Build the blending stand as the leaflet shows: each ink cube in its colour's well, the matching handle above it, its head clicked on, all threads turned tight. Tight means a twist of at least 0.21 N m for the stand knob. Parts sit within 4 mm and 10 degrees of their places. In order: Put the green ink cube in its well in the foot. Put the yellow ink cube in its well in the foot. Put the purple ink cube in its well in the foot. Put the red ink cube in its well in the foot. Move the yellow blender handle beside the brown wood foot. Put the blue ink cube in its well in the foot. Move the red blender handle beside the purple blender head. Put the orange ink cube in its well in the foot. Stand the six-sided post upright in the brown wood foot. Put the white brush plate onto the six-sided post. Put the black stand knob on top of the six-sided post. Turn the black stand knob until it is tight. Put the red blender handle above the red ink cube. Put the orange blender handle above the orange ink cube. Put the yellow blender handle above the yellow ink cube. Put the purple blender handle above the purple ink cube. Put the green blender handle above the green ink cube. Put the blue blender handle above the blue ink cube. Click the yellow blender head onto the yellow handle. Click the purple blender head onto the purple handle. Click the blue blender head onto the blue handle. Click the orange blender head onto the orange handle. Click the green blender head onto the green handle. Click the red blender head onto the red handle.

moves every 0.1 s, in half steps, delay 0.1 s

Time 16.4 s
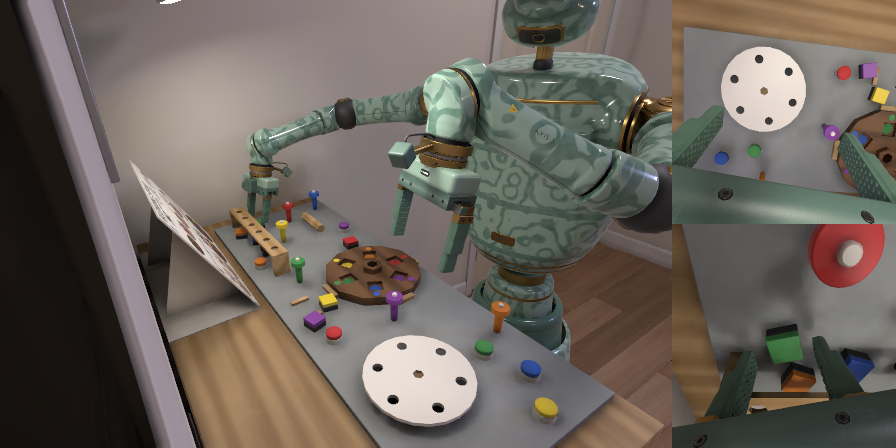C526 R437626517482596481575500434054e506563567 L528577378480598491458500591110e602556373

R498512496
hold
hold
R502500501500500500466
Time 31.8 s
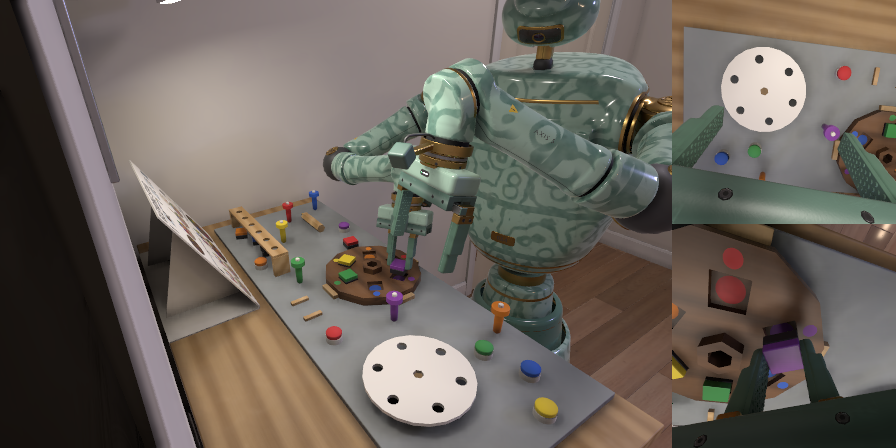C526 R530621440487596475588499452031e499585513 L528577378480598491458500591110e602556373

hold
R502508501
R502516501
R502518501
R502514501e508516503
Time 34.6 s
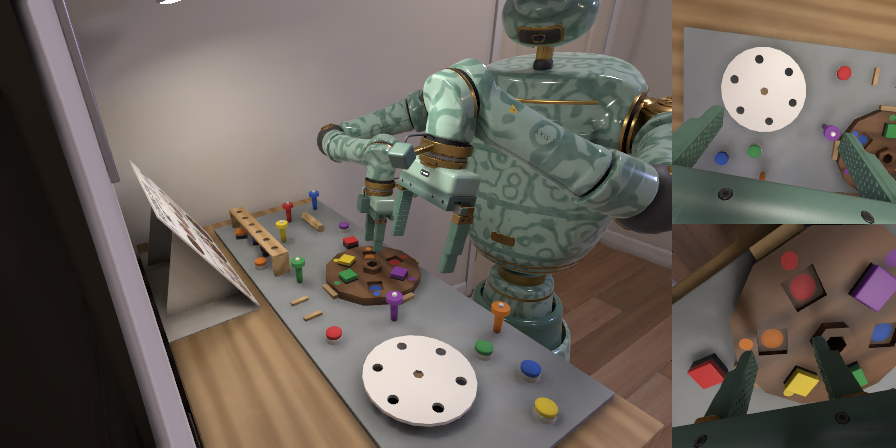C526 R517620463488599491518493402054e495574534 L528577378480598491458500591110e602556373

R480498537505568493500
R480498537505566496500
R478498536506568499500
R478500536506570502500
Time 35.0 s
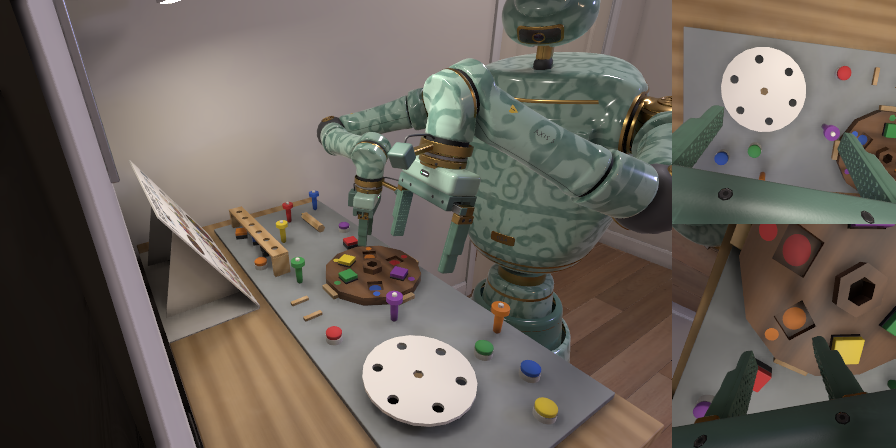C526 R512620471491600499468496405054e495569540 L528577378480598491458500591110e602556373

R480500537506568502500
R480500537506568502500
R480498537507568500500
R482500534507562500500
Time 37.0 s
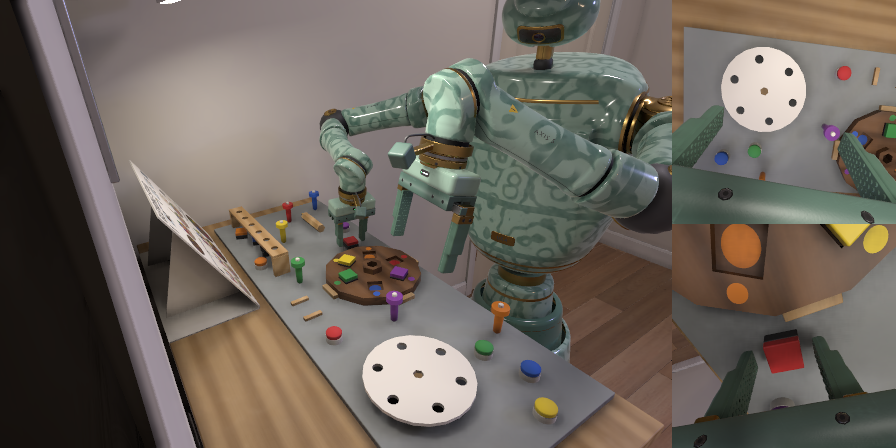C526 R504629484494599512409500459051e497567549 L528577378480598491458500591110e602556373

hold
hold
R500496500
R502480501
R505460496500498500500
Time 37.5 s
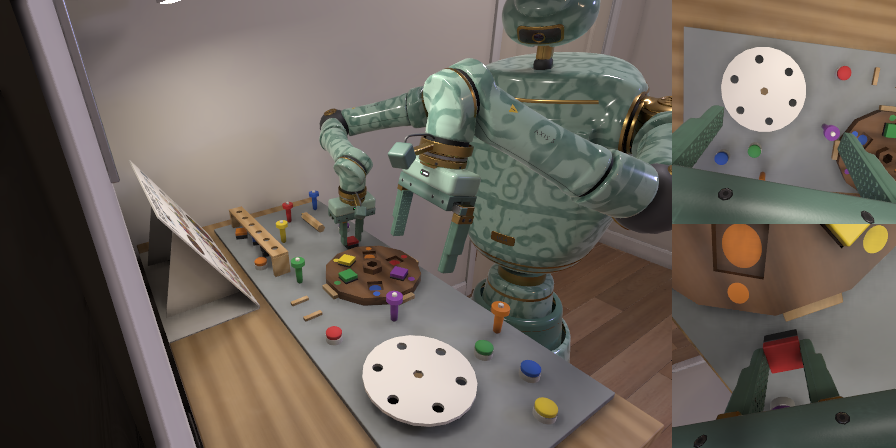C526 R504629484494599512409500459031e497567549 L528577378480598491458500591110e602556373

R518448481500496500500
R535448463500494500500
R550466445500492500500
R560488434501490498500
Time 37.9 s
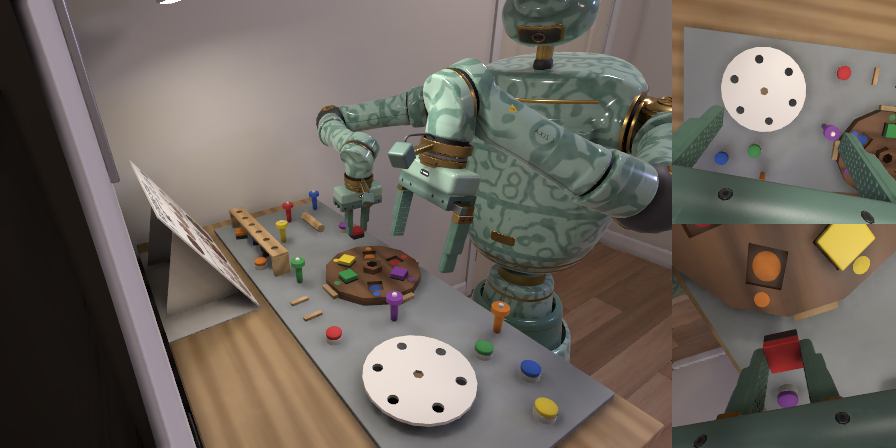C526 R509619479493599512410499456031e495563544 L528577378480598491458500591110e602556373

R566498429501490498500
R568498430500490500500
R563500434499492502500
R554502443498494499500e508514418
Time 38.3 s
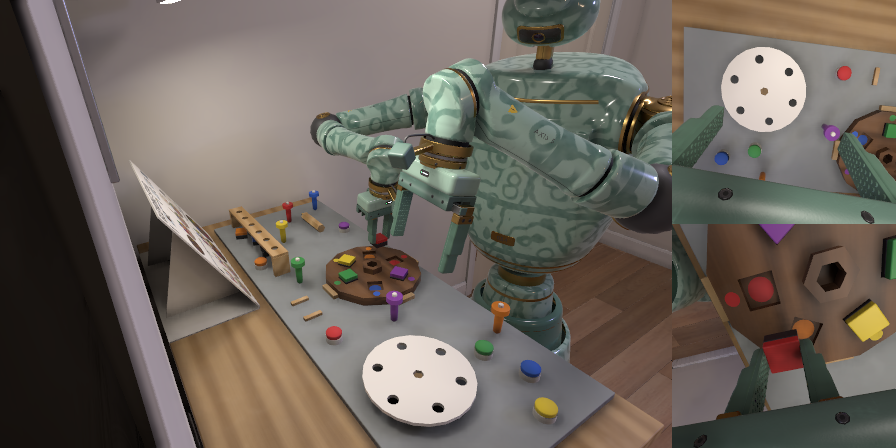C526 R523618464493599513414500449031e492564523 L528577378480598491458500591110e602556373

R539512461498496499500e510522446
R522522479e509522472
R510518492
hold
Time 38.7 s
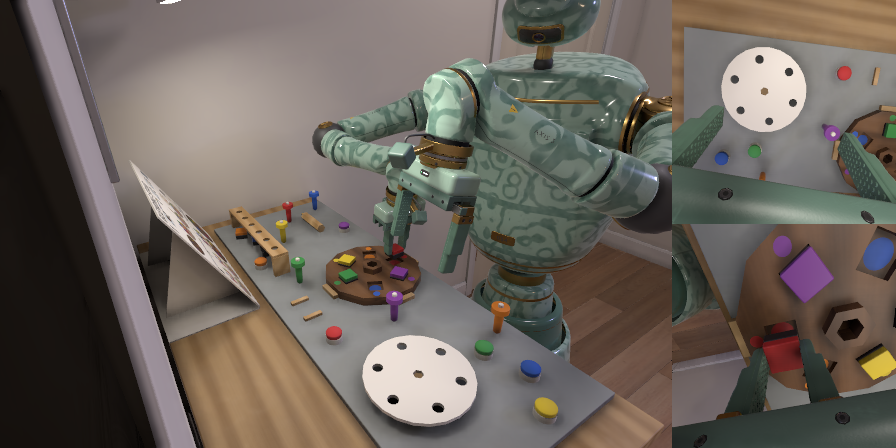C526 R530621457493599512415500447031e493568510 L528577378480598491458500591110e602556373

hold
hold
R500508500
R501516498
R501518498
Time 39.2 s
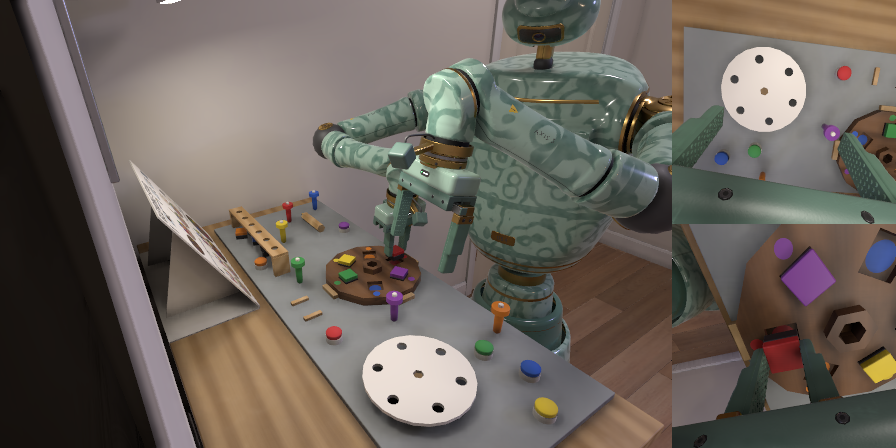C526 R530622457493599512415500447031e494569510 L528577378480598491458500591110e602556373

R500514500
R499512502
R500514500
R500506500
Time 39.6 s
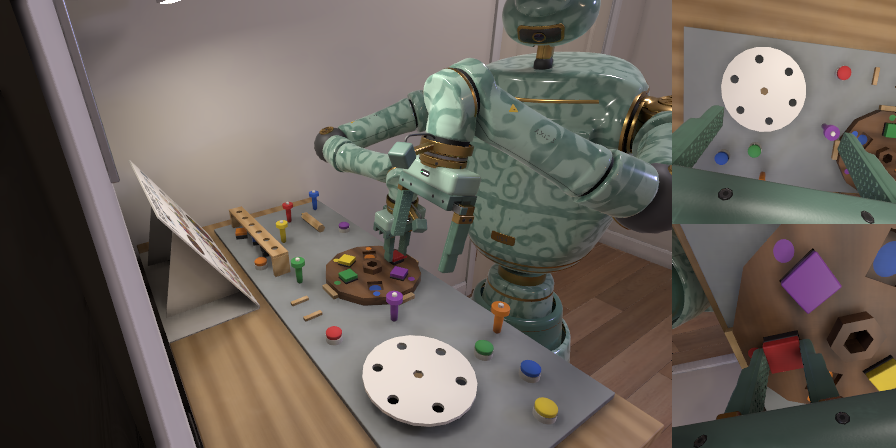C526 R530626456493599512415500447031e494571511 L528577378480598491458500591110e602556373

hold
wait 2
R502500501
R500498500500500500515
hold
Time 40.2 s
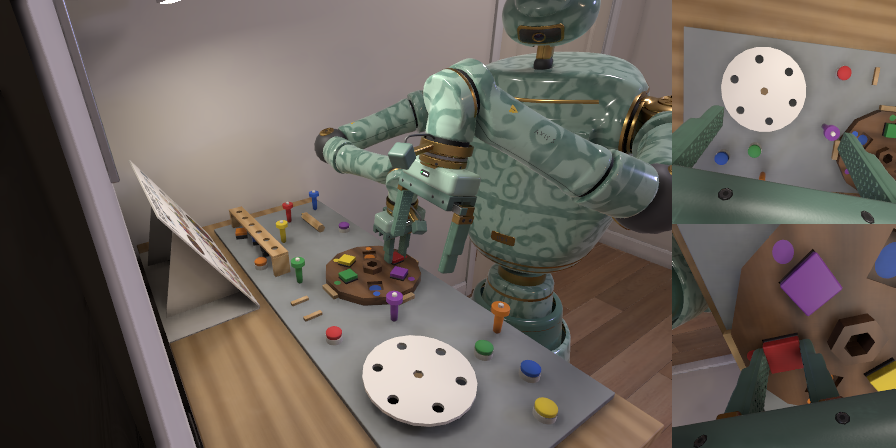C526 R530626456493599512415500447031e495572511 L528577378480598491458500591110e602556373

hold
R502498501
R502494501
R500476500
R497456501500504500491
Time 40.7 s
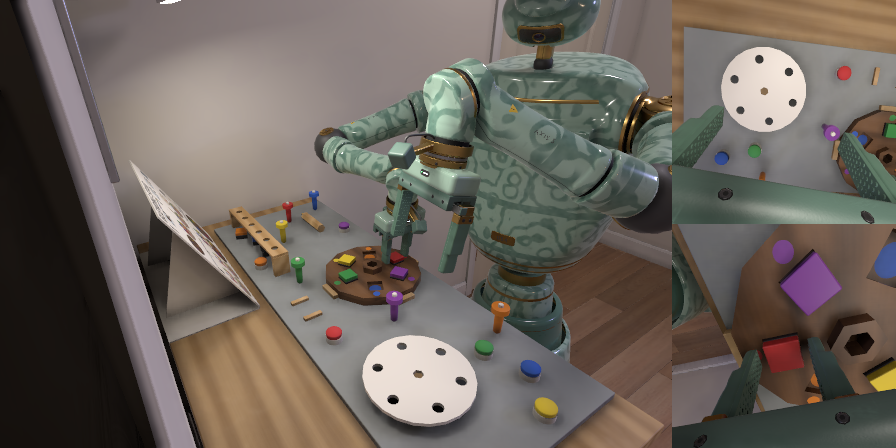C526 R530626456493599512415500447046e494571511 L528577378480598491458500591110e602556373

R482444509498516503500
R459444521493528507500
R433466534489542509500
R416488544488552511500e494492593
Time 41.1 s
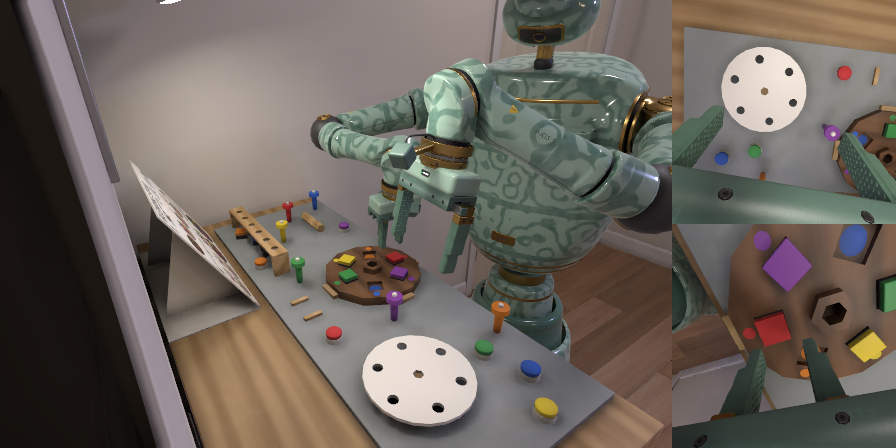C526 R526615458492599510410497457037e492562514 L528577378480598491458500591110e602556373

R411500548488556511500
R409500547487554513500
R407498548485554511500
R408498549485556511500
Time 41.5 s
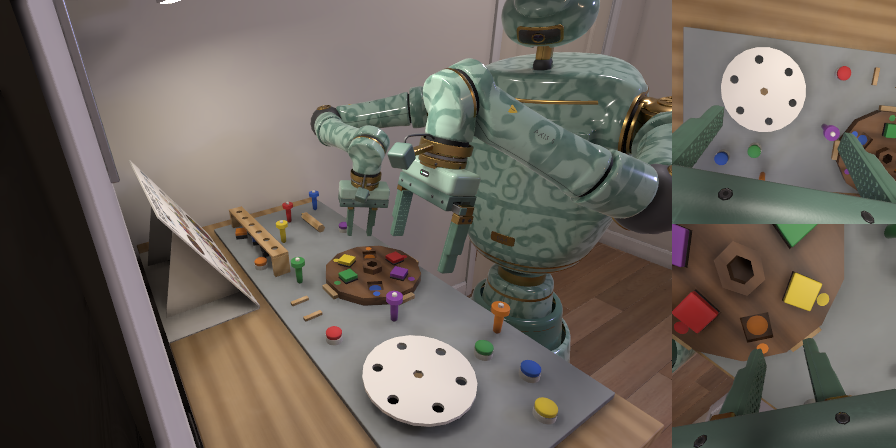C526 R507614467487599504401487496037e492561534 L528577378480598491458500591110e602556373

R408498549485556511500
R408500549485554511500
R409500547482554509500
R409498547480554508500
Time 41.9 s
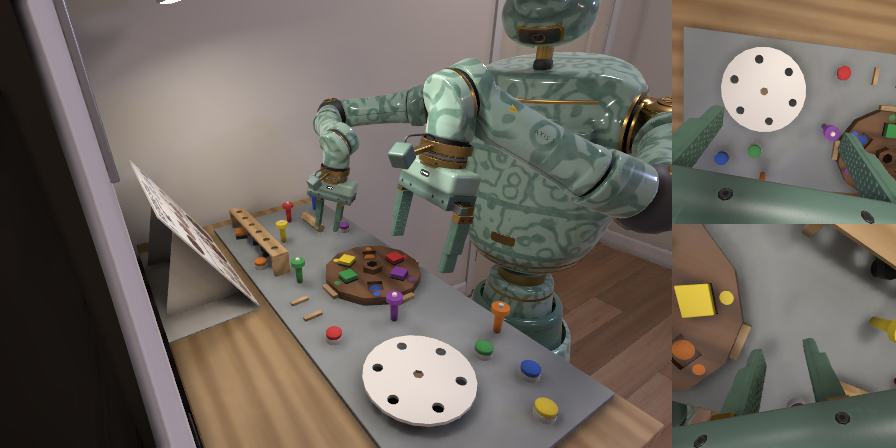C526 R487614478480598500409482537037e496559550 L528577378480598491458500591110e602556373

R411498548479554505500
R408498549479554505500
R409498547478554507500
R411500548478554507500
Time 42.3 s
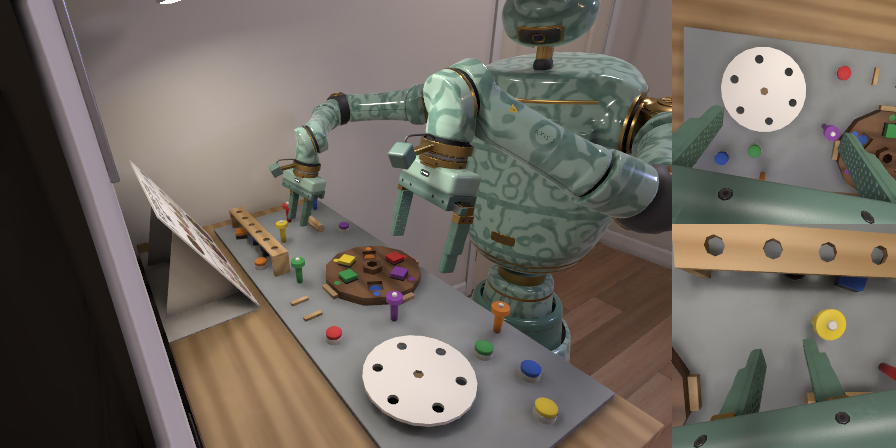C526 R468614488475597494432487572037e501557561 L528577378480598491458500591110e602556373

R419512544479550505500
R428526538482542505500
R451538522489528505500
R475542507495514504500
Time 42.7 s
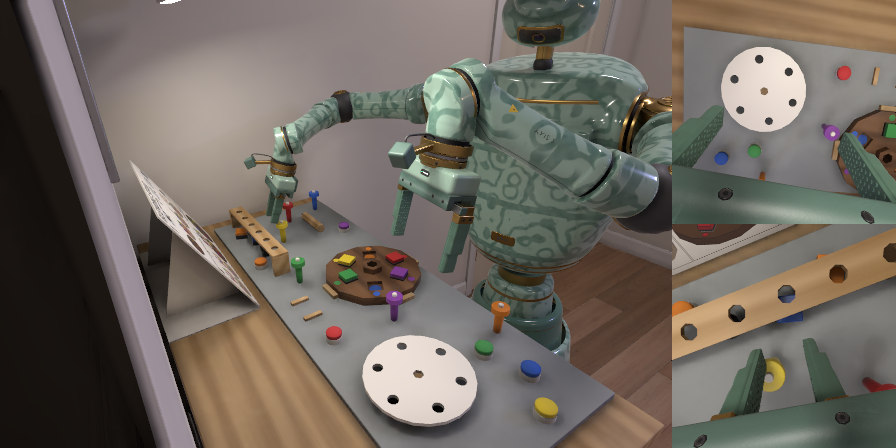C526 R450617497469595490463498593037e503557565 L528577378480598491458500591110e602556373

R493530500
hold
hold
hold
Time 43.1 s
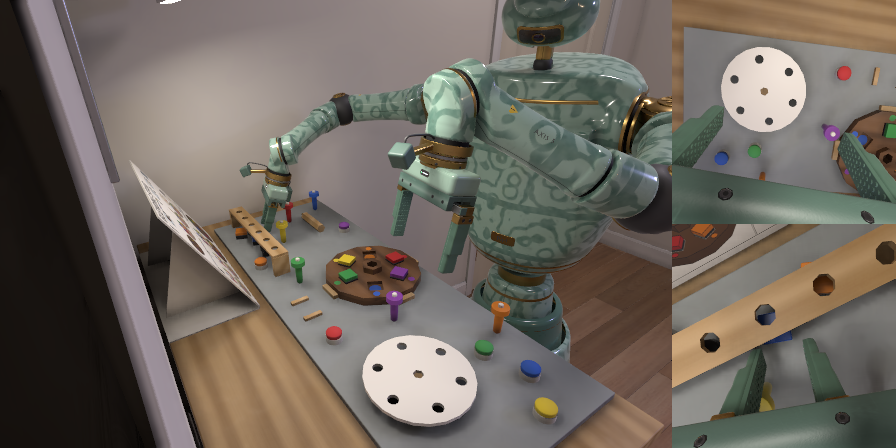C526 R446623498467594490469500595037e503558564 L528577378480598491458500591110e602556373

R509480501
R512460501
R496454495502500494500
R480460486504500483517
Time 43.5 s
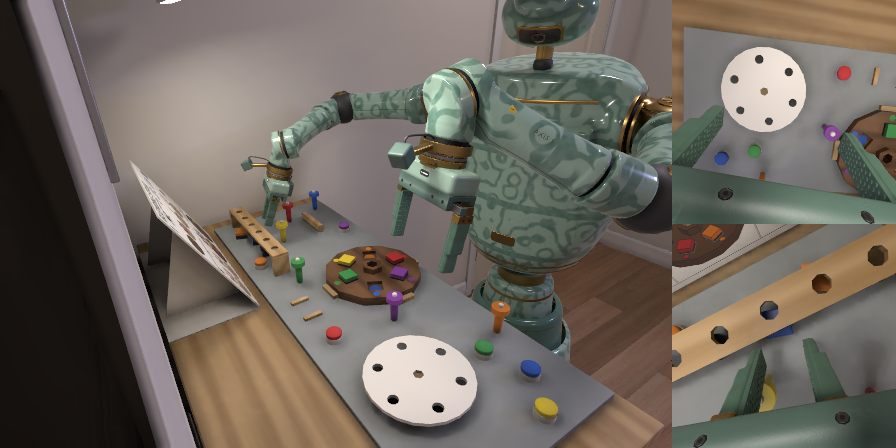C526 R447617498467594490469500595037e503557565 L528577378480598491458500591110e602556373

R479466474508500471500
R495470468512500462500
R537474477511500466500
R575482493508498474500
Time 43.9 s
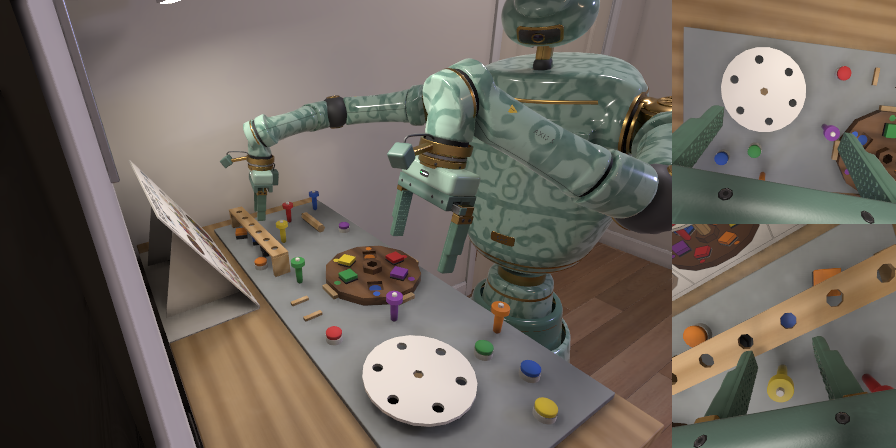C526 R445610493489599496469501595054e497558554 L527577378480598491458500591110e602556373

R575498508506500485500
R552512506504500491500
R525514503502500494500
hold
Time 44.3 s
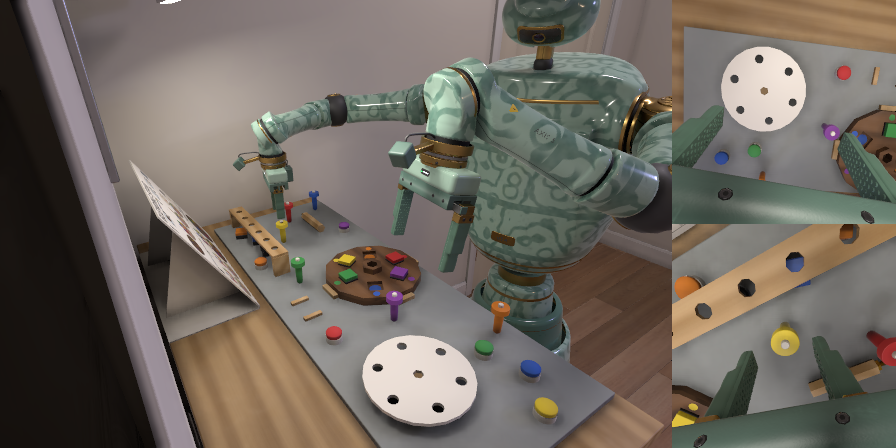C526 R458611493499600499468500595054e497557554 L528577378480598491458500591110e602556373

hold
hold
hold
R502514501
